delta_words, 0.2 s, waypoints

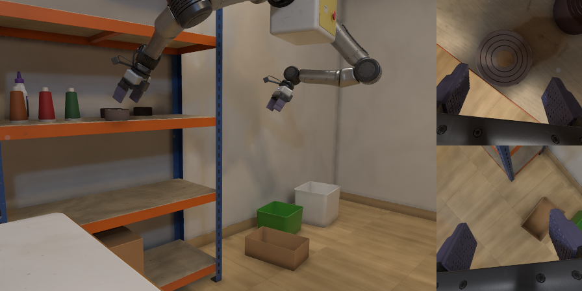R 264 34 1578, -51 86 -8, -16 0 99, 94. L -337 -9 1233, -54 82 18, 31 0 95, 94. Base. Camera 871, 0 14 99, 100 0 0

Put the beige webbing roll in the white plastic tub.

R right 0 L left 13 down 1 near 3 tipaway 0 B500500500
